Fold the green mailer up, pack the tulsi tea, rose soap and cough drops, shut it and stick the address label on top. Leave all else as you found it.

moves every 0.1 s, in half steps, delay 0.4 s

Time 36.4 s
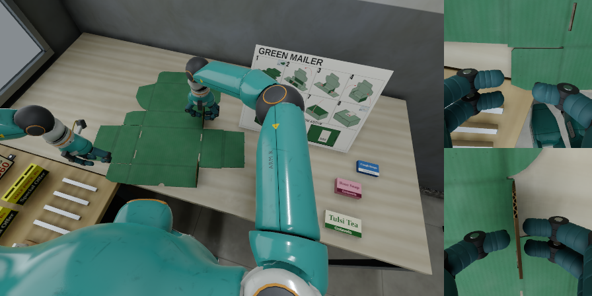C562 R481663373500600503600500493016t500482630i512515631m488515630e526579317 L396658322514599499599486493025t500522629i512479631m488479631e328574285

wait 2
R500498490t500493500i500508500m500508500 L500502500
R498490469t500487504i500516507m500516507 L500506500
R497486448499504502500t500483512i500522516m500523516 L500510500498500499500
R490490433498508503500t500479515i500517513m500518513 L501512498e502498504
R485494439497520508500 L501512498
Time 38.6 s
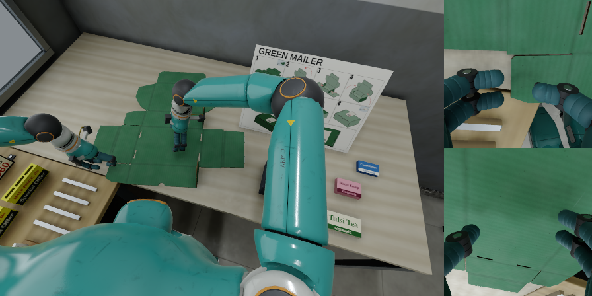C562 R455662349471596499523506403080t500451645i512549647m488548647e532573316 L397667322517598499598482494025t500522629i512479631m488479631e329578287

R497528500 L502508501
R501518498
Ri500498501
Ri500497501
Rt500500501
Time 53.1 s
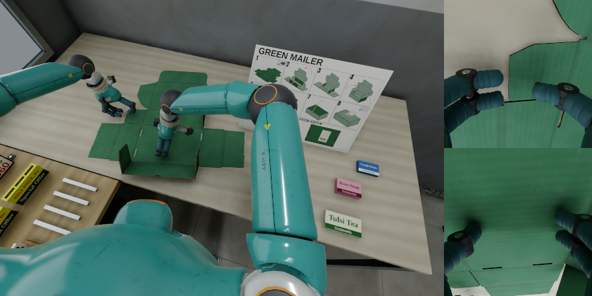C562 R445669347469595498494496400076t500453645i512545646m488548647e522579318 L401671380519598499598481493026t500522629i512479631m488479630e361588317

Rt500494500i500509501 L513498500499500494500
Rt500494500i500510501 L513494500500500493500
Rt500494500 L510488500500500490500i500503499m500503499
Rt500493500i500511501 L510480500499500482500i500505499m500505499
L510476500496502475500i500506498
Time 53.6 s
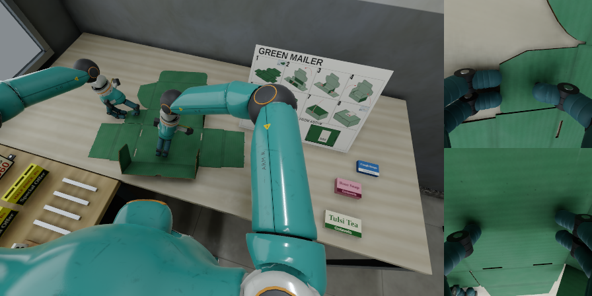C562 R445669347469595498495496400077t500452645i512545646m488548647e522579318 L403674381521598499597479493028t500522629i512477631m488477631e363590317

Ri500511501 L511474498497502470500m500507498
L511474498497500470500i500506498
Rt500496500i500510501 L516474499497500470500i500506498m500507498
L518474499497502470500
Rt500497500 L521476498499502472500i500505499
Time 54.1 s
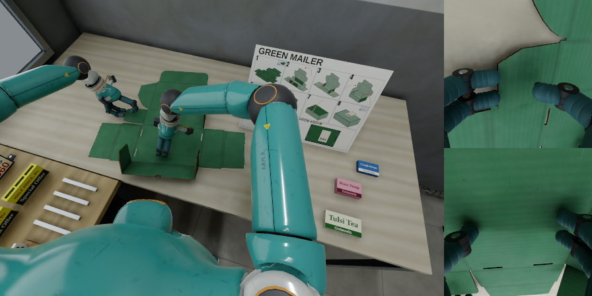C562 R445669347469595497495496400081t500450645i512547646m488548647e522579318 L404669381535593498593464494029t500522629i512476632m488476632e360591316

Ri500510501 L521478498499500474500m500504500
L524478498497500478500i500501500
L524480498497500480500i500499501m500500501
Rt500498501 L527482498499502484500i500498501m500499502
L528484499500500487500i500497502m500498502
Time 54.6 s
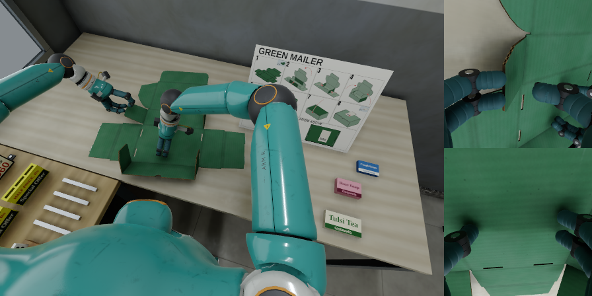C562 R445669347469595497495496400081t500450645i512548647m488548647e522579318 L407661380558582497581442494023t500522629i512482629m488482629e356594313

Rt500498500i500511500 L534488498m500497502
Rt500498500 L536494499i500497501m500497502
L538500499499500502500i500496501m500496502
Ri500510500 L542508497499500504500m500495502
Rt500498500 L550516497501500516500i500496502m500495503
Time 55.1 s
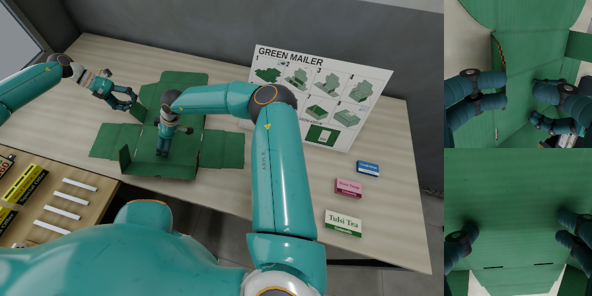C562 R445669348469595498495496400081t500450646i512548647m488548647e522579318 L415655380569572496572431495022t500522629i512482630m488483629e355596312

L551520498502500527500i500499500m500496501
L550522500502500531500m500498501
Rt500498500 L548528499502500531500e549472529
L543534499502500531500i500501500
L538540499502500531500
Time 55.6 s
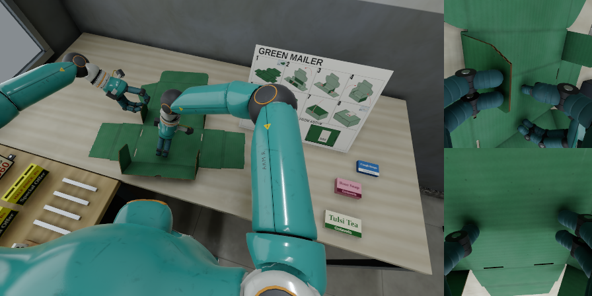C562 R445669348469595498494496400081t500450646i512548646m488548647e522579318 L426656379563578496577437495027t500522629i512478631m488478631e359594314

Rt500499500 L531544498502498531500m500501499
L523542500501498528500
L513530502501500518500m500502499
L506518502501500508500
Ri500509501 L502508501502500504500
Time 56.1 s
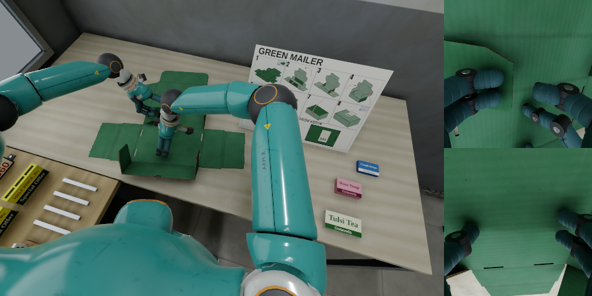C562 R445669348469595498494496400081t500450646i512549646m488548647e522579318 L437665378538593497592462493027t500522629i512479631m488477632e372589321

L500504500m500501500
hold
hold
hold
Ri500508500
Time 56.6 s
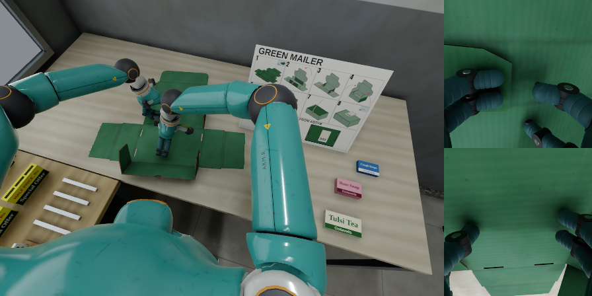C562 R445669348469595498495496400081t500451645i512549646m488548647e522579318 L440671378526597499596474493026t500522629i512479631m488479631e380589324

L500502500
hold
hold
Rt500500501i500508501 L502504501
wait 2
L490478500499502504500
L480456497500502507500
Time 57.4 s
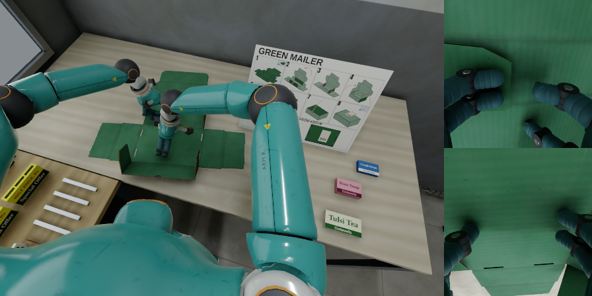C562 R445669348469595498494496400081t500450645i512548646m488548647e522579318 L440671378526597499596474493026t500522629i512479631m488479631e380589324

L464450498500502507500
L451464499500502507500
Rt500500499i500507501 L446484502502500514500t500498499i500502499m500502499
L446502502506498522500t500494497i500505498m500505498
L449510502505498526500t500491496i500507497m500507497
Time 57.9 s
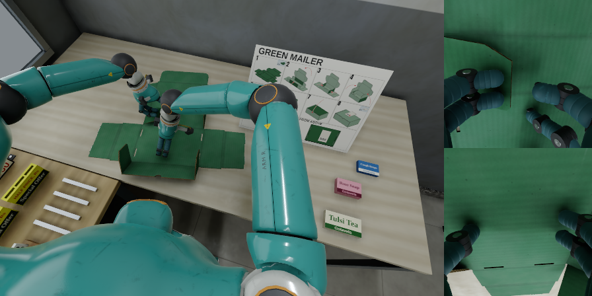C562 R445669348469595498494496400080t500451646i512549646m488548647e522579318 L437665377522597499597477492026t500522629i512479631m488479631e379585324

L452510501505500526500t500501501i500499501m500499501
L470508503505500516500t500503503i500498502m500498502
Rt500501501 L489504502501500506500
Ri500507501
L502502501t500496500i500504500m500504500
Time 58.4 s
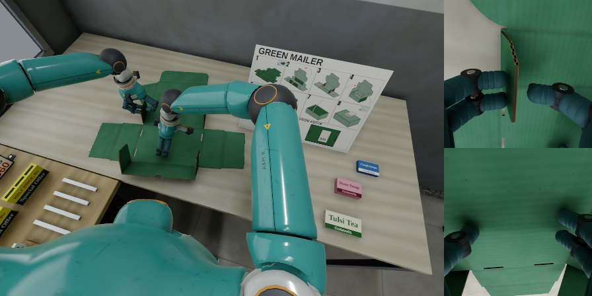C562 R445669348469595497495495400081t500450645i512549646m488548647e522579318 L422662377505600502600495492014t500516626i512484628m488484629e373579322

Lt500494500i500505500m500505500
Li500505500m500505500
Lt500496500i500505500m500505500
Ri500506501 Lt500497500i500505500m500505500
Lt500497500i500505500m500505500
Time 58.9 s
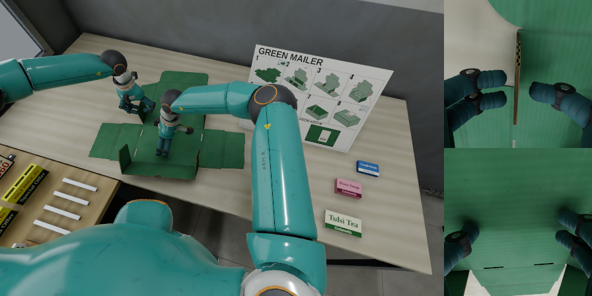C562 R445669348469595498495496400081t500450645i512548646m488548647e522579318 L419663378500600503600500492018t500518630i512483631m488483631e373578322

Lt500497500i500505500m500505500
Lt500496500i500505500m500505500
Lt500496500i500505500m500505500
Rt500502501 Lt500500499i500501499m500501499
Lt500496496i500504497m500504497
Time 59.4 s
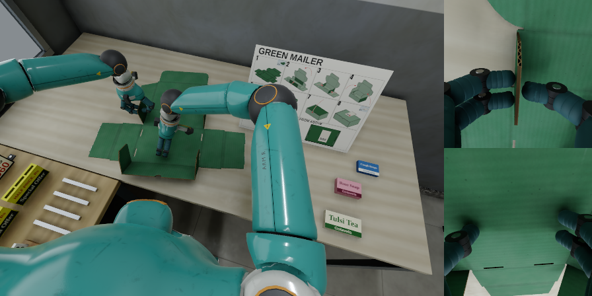C562 R445669348469595498495496400081t500450645i512548646m488548647e522579318 L419663378500600503600500492005t500512630i512490631m488490631e374578322

Lt500490492i500508494m500508494
Lt500487490i500510493m500510493
Lt500488492
Lt500488492i500510494m500511494
hold
Rt500501500i500505502
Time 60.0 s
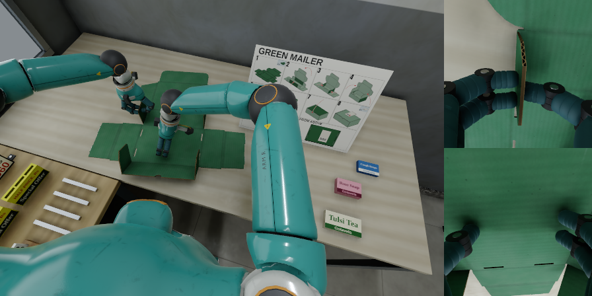C562 R445669348469595498494496400080t500451646i512549646m488548647e522579318 L419663378500600503600500492000t500510629i512494630m488494630e374578322

Li500511494
L501498498503500500500
L498494479513500500500
Ri500505501 L497490458521500498500
Rt500501500i500504501 L495496444525500496500
Ri500504500 L495506439527500498500
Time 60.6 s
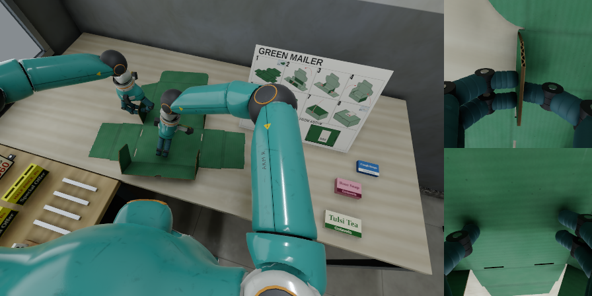C562 R445669348469595498494496400080t500451646i512549647m488548647e522579318 L419663378500600503600500492000t500509629i512494630m488494630e374578322

Rt500502500i500496500m500496500 L497520438524500498500e461486479
Rt500505500i500488500m500492500 L497534440524500498500
Ri500487500 L497548448521502498500
Rt500502501i500488501m500497500 L495556459517502498500
Rt500500501i500489501m500502500 L496558475508502499500
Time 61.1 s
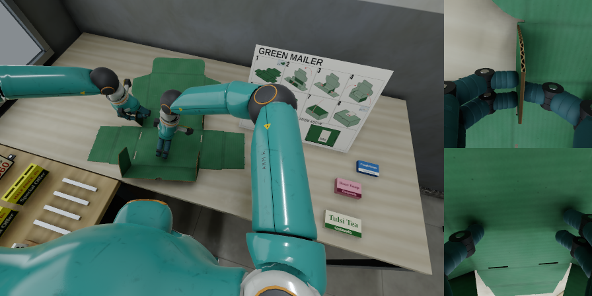C562 R445669347469595497496496400078t500457645i512555647m488548647e522579318 L418661369501597524600501492000t500509629i512493630m488494631e362572317

Rt500499501i500490501 L498550489503502500500
Rt500498500i500492501m500504500 L500534500
hold
Rt500498500i500493501m500503500
Rt500497501
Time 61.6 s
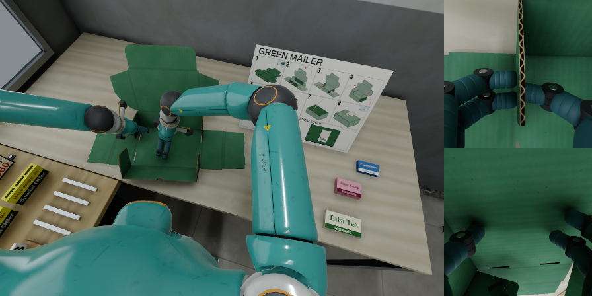C562 R445669347469595498495497400075t500456645i512555646m488542647e522579318 L418668357503591542600500492000t500508627i512492630m488493630e355575314

R504516501t500502501m500497500
R505474496t500506500i500489501m500493499
R506426495t500512499i500486501m500490499
R512392494500500503500t500514498i500488500m500490499 L499510502
R527398488500500510500t500510498i500491500m500493498
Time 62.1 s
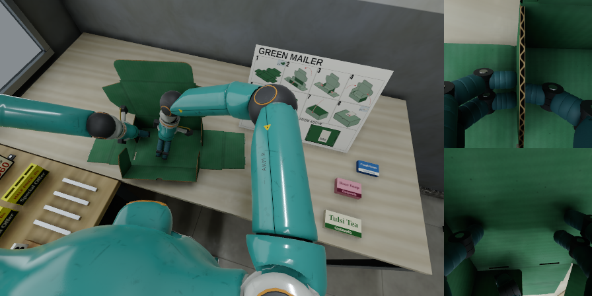C562 R445669346469595498495496400078t500455645i512554645m488546647e522579318 L418671356503590543600500492000t500508627i512492630m488493631e355577314

R531436488499500522500t500491500i500502499m500506499
R520478497
hold
hold
R498504499
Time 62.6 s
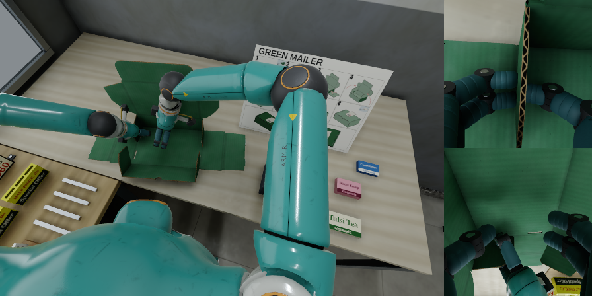C562 R449648344464593499495497400050t500469643i512538646m488534645e531566316 L418671357504590543600500491000t500508628i512493630m488493631e356577314

hold
R502500501 L500500500500500500500
hold
hold
hold
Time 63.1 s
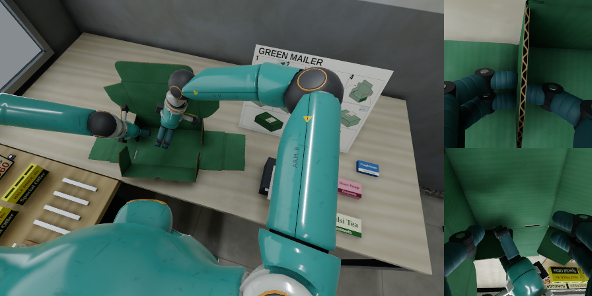C562 R450647344460591498495496400069t500456644i512543646m488543645e537566314 L418671357504590543600500491000t500508628i512493630m488493631e356577314

hold
R511500498500502513500 L497514498
R525498496499502524500 L495520496497500500500
R532496497499502529500 L495518496
R530496497499502529500 L497516498
R528496499500502530500
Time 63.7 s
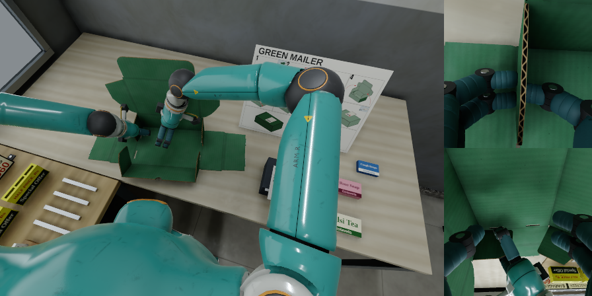C562 R451646344459591498495496400069t500456644i512543645m488543645e537566314 L418670357504590543600500491000t500508628i512493630m488493631e355577314

R528496499499502532500
R530496497497502530500
R532496497499502532500
R545494496499502542500e569574441
R562496494498504556500e574602421 Li500510495m500512492
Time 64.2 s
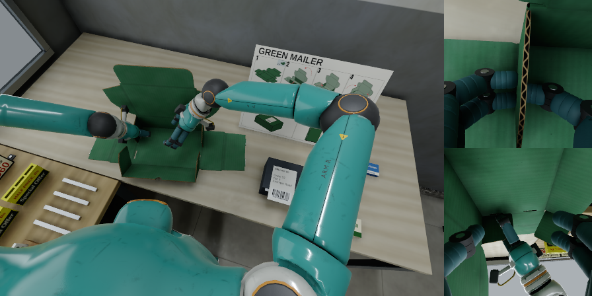C562 R458644343436577499494494400069t500456644i512543645m488543645e555575308 L418672357504590543600499491000t500508628i512493630m488493631e355578314

R568498489501504563500e565622406
R564502478503504562500
R545508456521502543500
R521516428538500519500
R504520414546498505500
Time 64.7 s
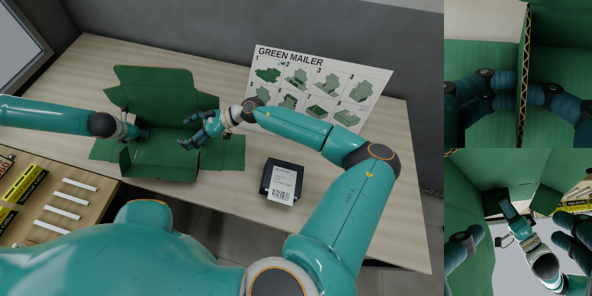C562 R470642341411545501494490401069t500456644i512543645m488543645e573594294 L418672357504590543600499491000t500508628i512493630m488493631e355578314

R500524416546500499500
R498522459527500498500
R498518513504498501500
R495512546489498502500
R495506554480500500500
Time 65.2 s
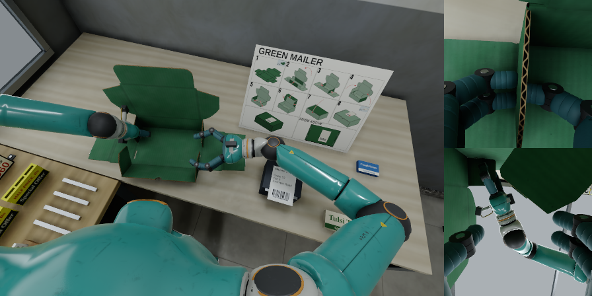C562 R478644325402520508495517402069t500456644i512543645m488543645e584614269 L418672357504590543600499491000t500508628i512493630m488493631e355578314

R495504551477500500500
R494508548477500500500
R494512545480500500500
R495516541483500500500i500497500
R498522536488502499500
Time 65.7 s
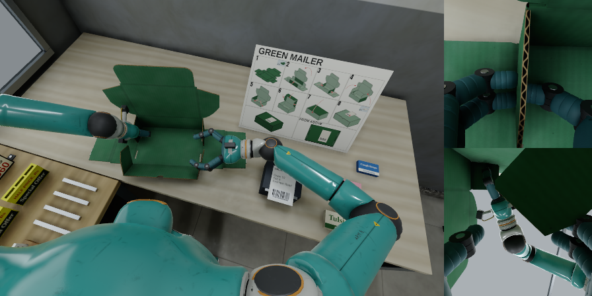C562 R477648330402520508495515401070t500456644i512544645m488543645e582618270 L418672357504590543600500491000t500508628i512493630m488493631e355578314

R500528530491502498500i500495500
R501532526493500500500
R499532524494500501500t500502497i500493497m500497497
R500526517498500499500t500505493i500492493m500495493
R500520507501500498500
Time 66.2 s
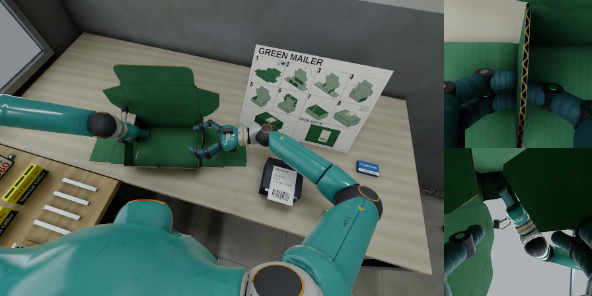C562 R476650340402521504495497400071t500456644i512546645m488543645e576618279 L418672357504590543600500491000t500508628i512493630m488493631e355578314

R500512500t500504493i500495493m500496493
R501512498t500502496i500495494m500496494
R501512498502500501500t500502497
R500512500t500501498
R500512500t500501499i500498500
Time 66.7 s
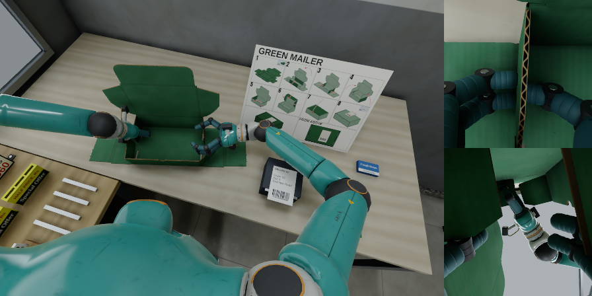C562 R475654345402522503495491401059t500461638i512539638m488537639e571619283 L418672357504590543600500491000t500508628i512493630m488493631e355578314

Rt500500503i500495499m500497499
Rt500504502i500492499m500494499
Rt500504500i500492498
Rt500502499i500495499m500498499
Rt500499499i500499500m500501500 Li500509496m500512491
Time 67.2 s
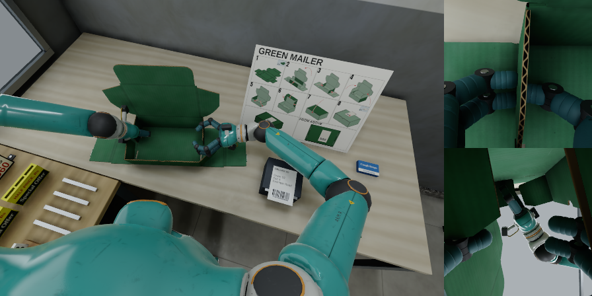C562 R475654344402522503495491401051t500467633i512536634m488533633e572619283 L418672357504590543600500491000t500508628i512493630m488493631e355578314

Rt500499497i500497498m500499498
R500514500t500502497i500494497m500496497
R499516504t500505497i500492497m500494497
R498518506t500507495i500489497m500491497
R498518506t500506496
R499520504t500504498i500493499m500495499
R499520504
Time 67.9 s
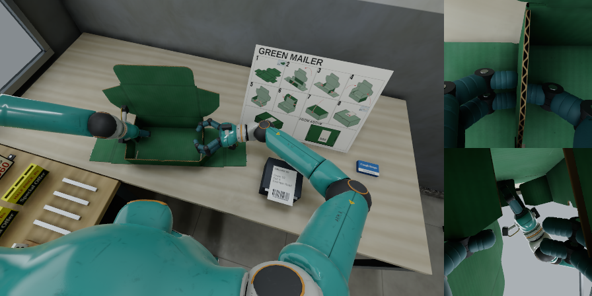C562 R475654344402522503495491401041t500470631i512529631m488528631e572619283 L418672357504590543600500491000t500508628i512493630m488493631e355578314

R499522504t500500501i500500501m500501501
R498524506i500502501m500503501
Rt500497502
Ri500502501m500503501
Rt500495502m500503501
